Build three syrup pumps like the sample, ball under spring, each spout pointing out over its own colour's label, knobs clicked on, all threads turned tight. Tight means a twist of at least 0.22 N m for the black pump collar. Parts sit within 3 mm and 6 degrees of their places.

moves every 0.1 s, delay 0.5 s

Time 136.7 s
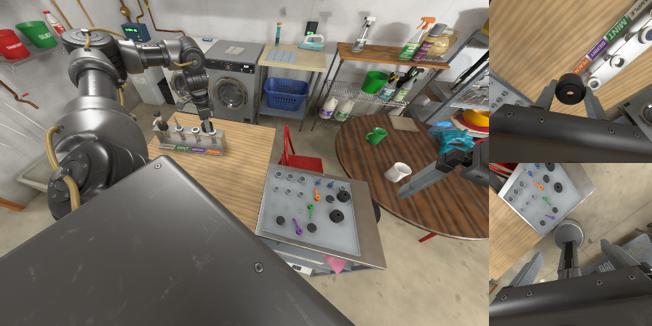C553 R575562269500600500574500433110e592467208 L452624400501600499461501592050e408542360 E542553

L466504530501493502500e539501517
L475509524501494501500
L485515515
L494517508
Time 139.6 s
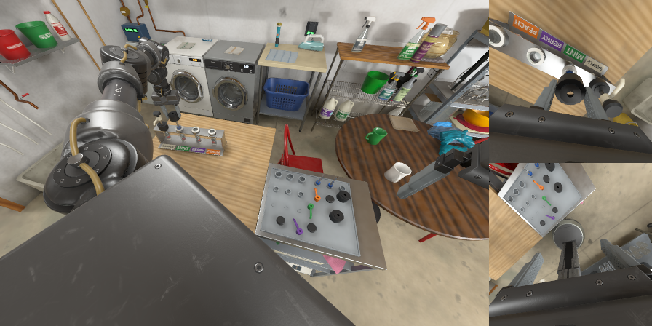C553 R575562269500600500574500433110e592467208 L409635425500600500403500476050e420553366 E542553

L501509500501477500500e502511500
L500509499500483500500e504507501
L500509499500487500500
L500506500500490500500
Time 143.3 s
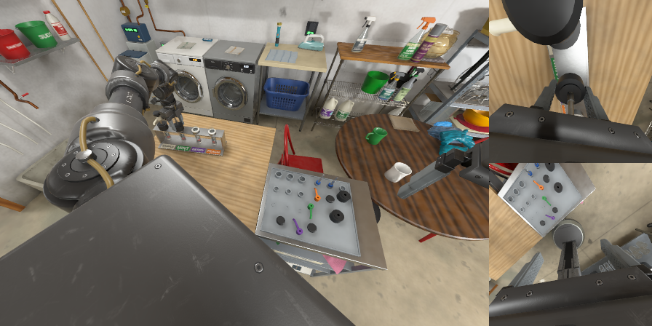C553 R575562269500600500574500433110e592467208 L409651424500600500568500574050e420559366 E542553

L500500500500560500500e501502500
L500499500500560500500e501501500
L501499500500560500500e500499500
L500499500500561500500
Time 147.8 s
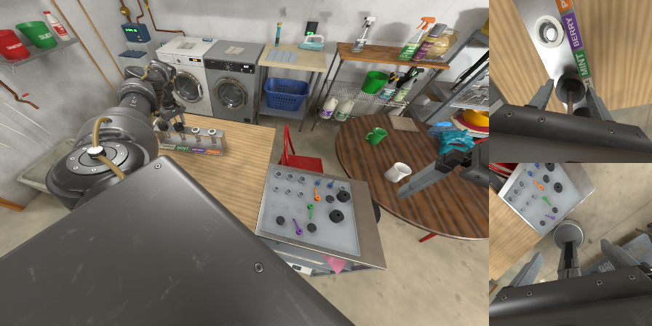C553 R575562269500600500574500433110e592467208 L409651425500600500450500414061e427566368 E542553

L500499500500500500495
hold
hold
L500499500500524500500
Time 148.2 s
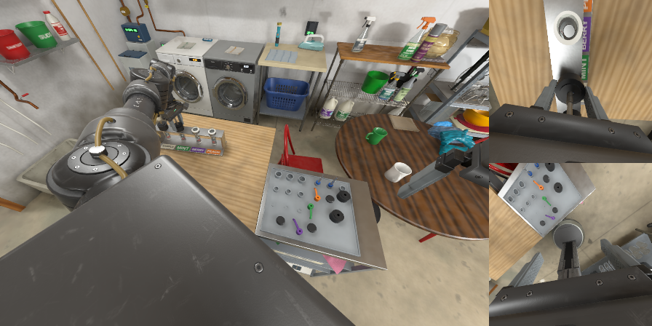C553 R575562269500600500574500433110e592467208 L410651424500600500460500408050e429566368 E542553

L500499500500547500500
L500499500500557500500
L500499500500557500500
L500499500500558500500
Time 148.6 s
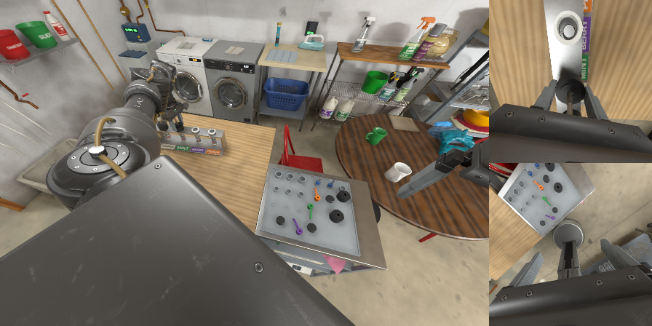C553 R575562269500600500574500433110e591467208 L409651424500600500460500408050e429566368 E542553

L500499500500558500500
L500499500500558500500e493489499
L500499500500558500500
L501499500500557500500e499496500
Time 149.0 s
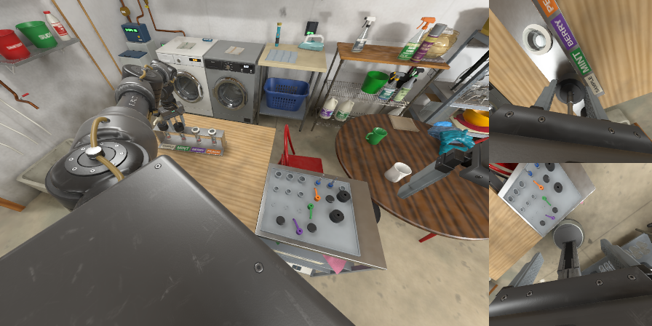C553 R575562269500600500574500433110e592467208 L410651424500600500409500460050e423563367 E542553

L501499500500557500500
L501499500500557500500e501501500
L501499500500557500500
L501499500500558500500e501500500
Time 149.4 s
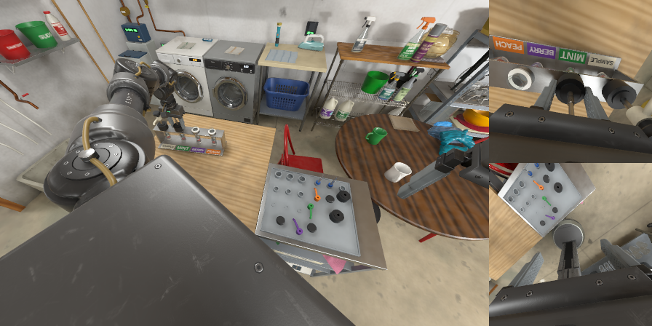C553 R575562269500600500574500433110e592467208 L409651424500600500409500541050e420559366 E542553

L501499500500558500500e502501500
L501499500500558500500
L501499500500558500500e501500500
L501499500500558500500
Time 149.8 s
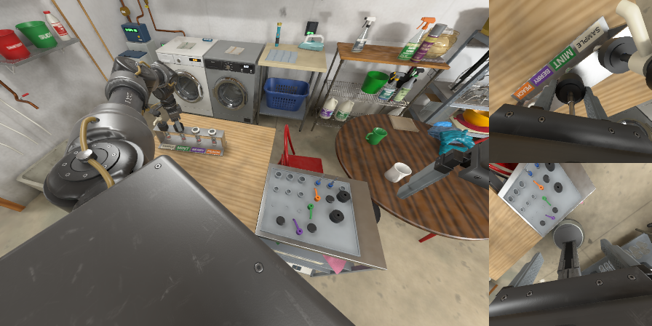C553 R575562269500600500574500433110e592467208 L409651424500600500469500595050e420559366 E542553

L501499499500557500500e500501500
L501499499500557500500
L501499499500558500500e500501500
L501499499500557500500
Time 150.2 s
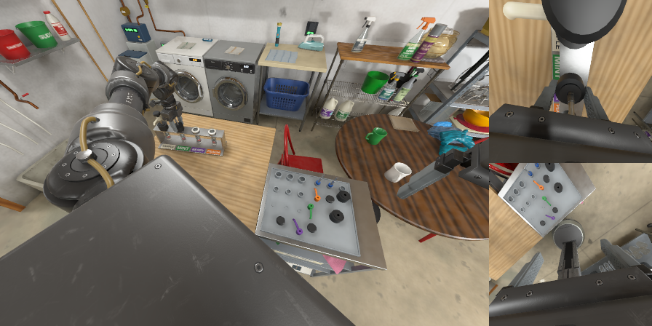C553 R575562269500600500574500433110e592467208 L409651424500600500551500586050e421559366 E542553

L500499499500557500500e501502500
L500499499500558500500
L500499499500558500500e500500500
L500499499500558500500e500501500
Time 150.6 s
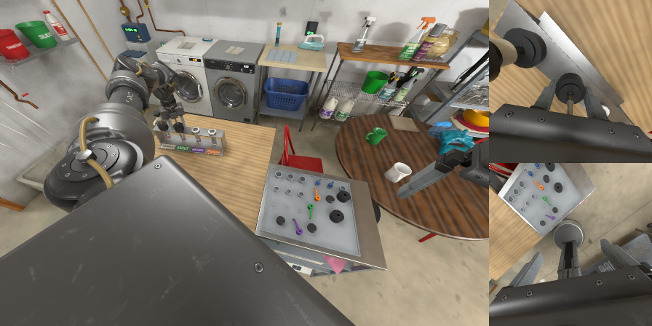C553 R575562269500600500574500433110e592467208 L410651424500600500598500520050e421559366 E542553

L500499499500557500500
L500499500500558500500
L500499500500553500511
L500499500500534500500
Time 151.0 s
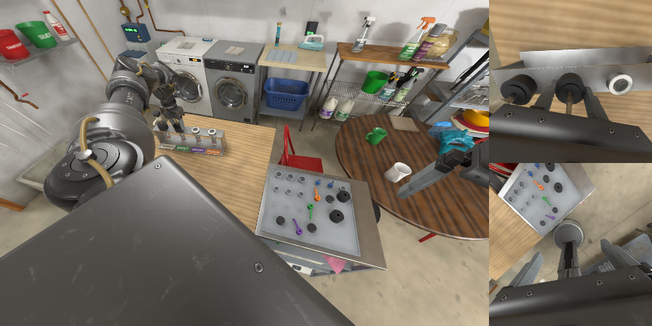C553 R575562269500600500574500433110e592467208 L409651424500600500581500441050e420559366 E542553

L500499500500513500500
hold
hold
L500500499
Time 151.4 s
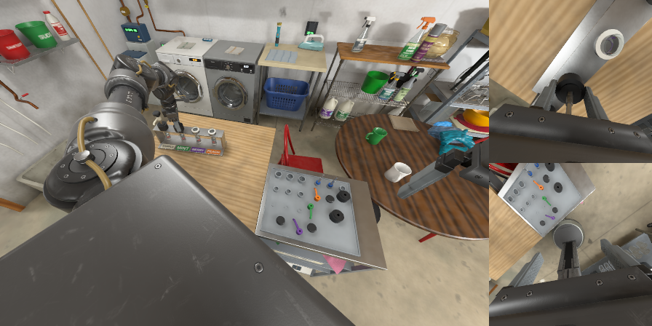C553 R575562269500600500574500433110e591467208 L409651425500600500512500401053e420557366 E542553

hold
hold
hold
L500500500500477500500
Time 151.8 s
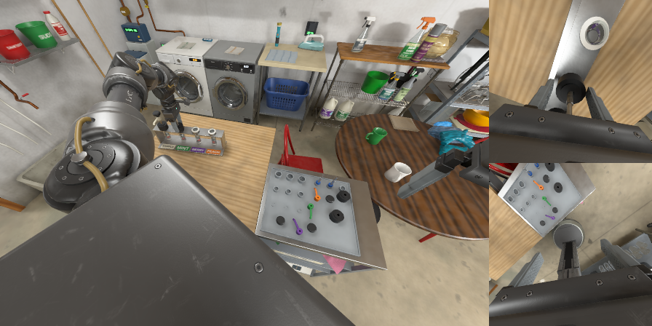C553 R575562269500600500574500433110e591467208 L409651425500600500500500400061e420557366 E542553

L500500500500453500500
L500500500500443500500
L500499500500443500500e506511501
L500499499500443500500
L500500499500443500500
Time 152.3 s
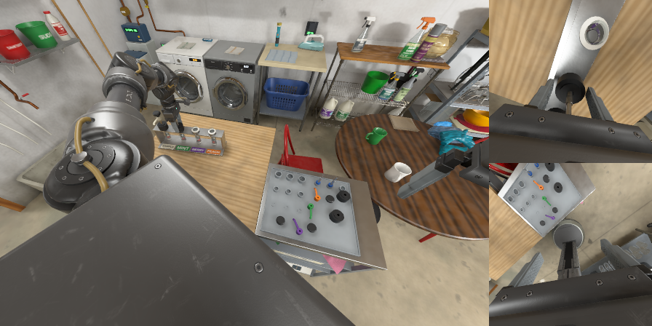C553 R575562269500600500574500433110e591467208 L409651424500600500512500401061e420557366 E542553

L500500500500443500500
L501500500500443500500e507506502
L501500499500443500500e502503501
L500500499500443500500e500501500
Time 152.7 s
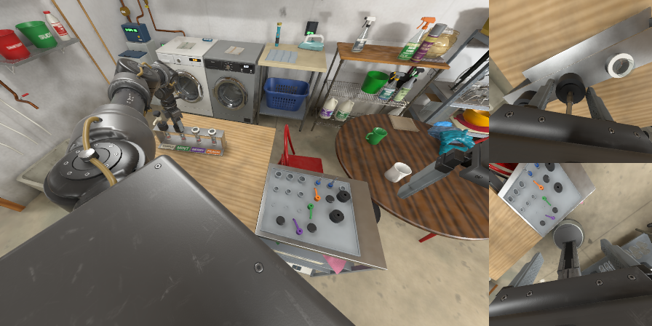C553 R575562269500600500574500433110e591467208 L409651424500600500582500442061e422562366 E542553

L499500500500442500500e501500500
L500499500500443500500e501500500
L501499500500443500500e500500500
L500500500500442500500e499499500
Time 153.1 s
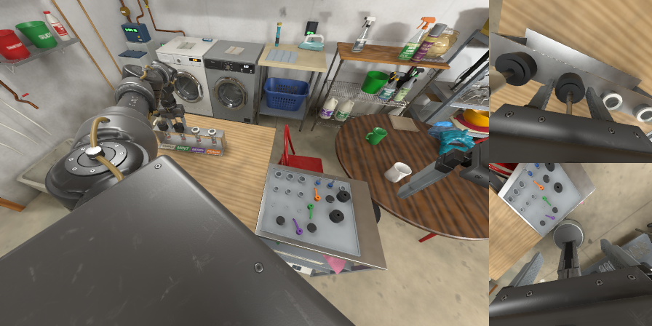C553 R575562269500600500574500433110e591467208 L410651424500600500598500522061e424564367 E542553

L500500500500443500500e499499500
L500499499500443500500e499500500
L500500499500442500500e499500500
L500500500500442500500e501500500
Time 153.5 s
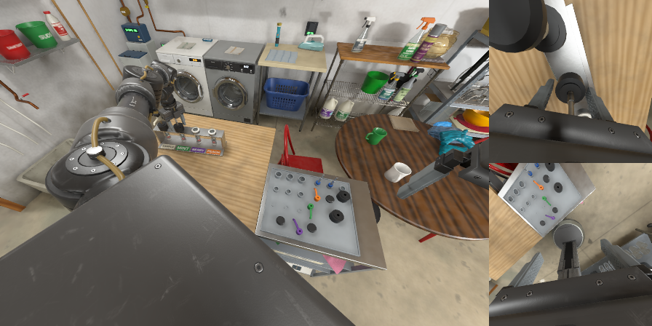C553 R575562269500600500574500433110e592467208 L410651424500600500549500587061e424564367 E542553

L500500500500443500500e502501501
L500499500500442500500e502501500
L501499499500442500500e500500500
L501500499500443500500e499499500
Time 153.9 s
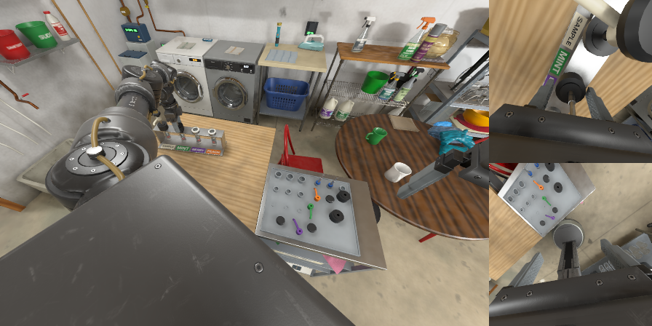C553 R575562269500600500574500433110e592467208 L409652424500600500468500595061e424564367 E542553

L500500499500443500500e499499500
L500499500500442499500e499499500
L500499500500442499500e500500500
L500500500500443500500
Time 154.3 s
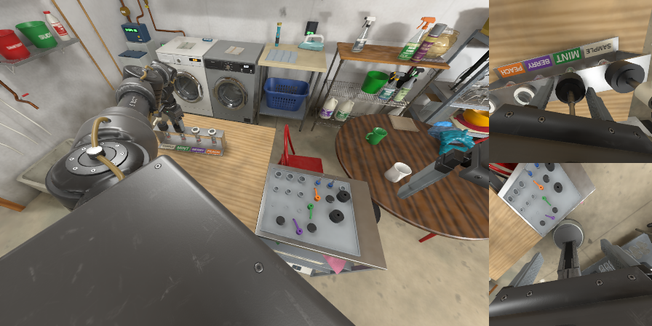C553 R575562269500600500574500433110e591467208 L410651424500600500408500539061e424564367 E542553

L500500500500442500500
L500500500500446500485
L500500499500466500500
hold
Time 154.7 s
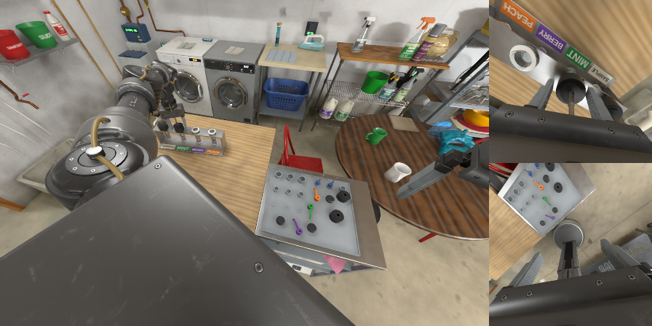C553 R575562269500600500574500433110e592467208 L410651424500600500409500458061e424564367 E542553

L500500500500498500500
hold
L500500500500501500494
hold
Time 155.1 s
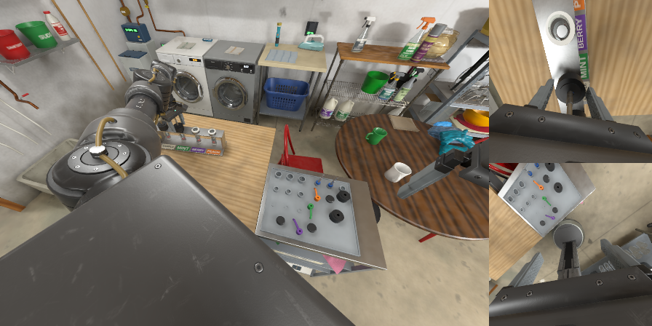C553 R575562269500600500574500433110e591467208 L409651424500600500458500409051e430568368 E542553

hold
L500500500500524500500e486493497
L500500500500548500500
L500500500500559500500
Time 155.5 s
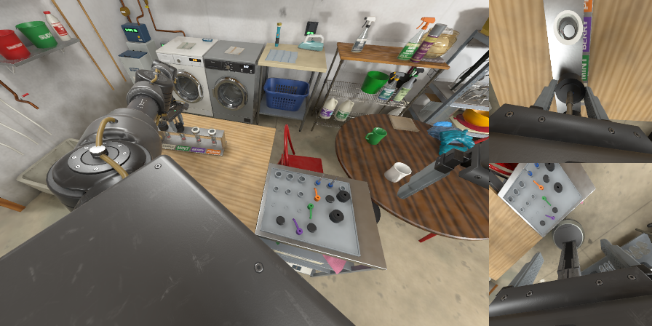C553 R575562269500600500574500433110e592467208 L410651424500600500460500408051e431568368 E542553

L500500500500560500500
L500500500500559500500
L501500500500559500500
L501500500500560500500
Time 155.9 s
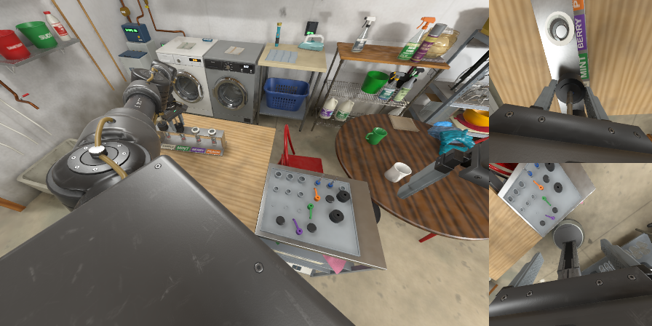C553 R575562269500600500574500433110e591467209 L409651425500600500432500426051e426565367 E542553

L501500500500560500500
L501500500500559500500
L501500500500559500500e499497500
L501500500500559500500e500500500
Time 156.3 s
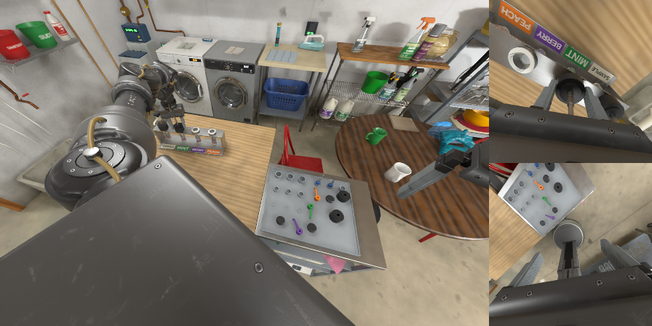C553 R575562269500600500574500433110e591467208 L409652424500600500400500504051e422562366 E542553

L501500500500559500500e501501500
L501500500500560500500e501501500
L501500500500560500500e501500500
L501500499500559500500e499500500
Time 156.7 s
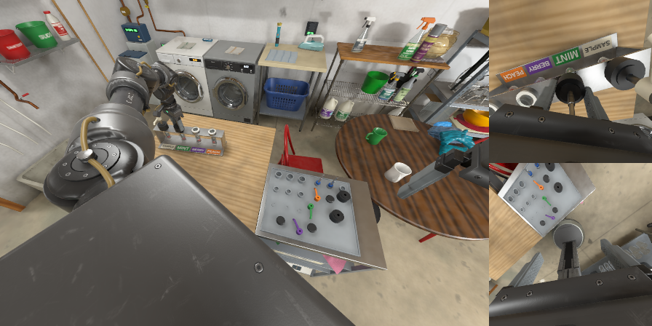C553 R575562269500600500574500433110e592467208 L409652424500600500439500579051e421559366 E542553

L501500499500559500500e500502500
L501500499500560500500
L501500499500559500500e499499500
L501500499500560500500e500501500
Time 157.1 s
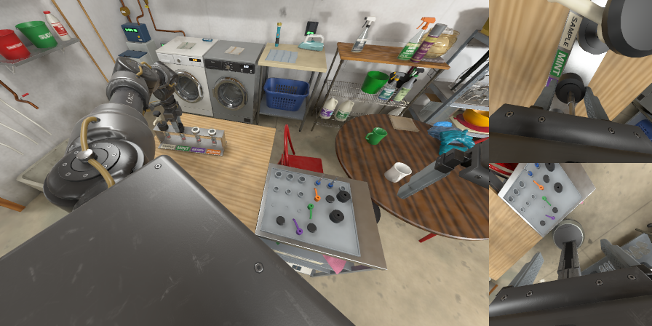C553 R575562269500600500574500433110e592467208 L409652424500600500521500598051e421559366 E542553

L501500499500559500500
L501500499500560500500e500501500
L501500499500558500500
L501500499500547500500e500502500
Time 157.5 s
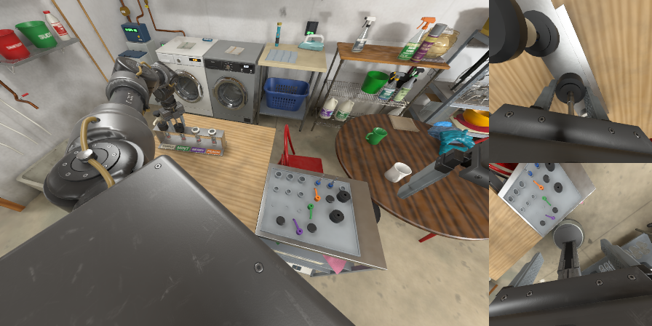C553 R575562269500600500574500433110e592467208 L409652424500600500588500548051e421559366 E542553

L501500500500536500500
L501500500500523500500
L501500500500514500500
L501500500500508500500
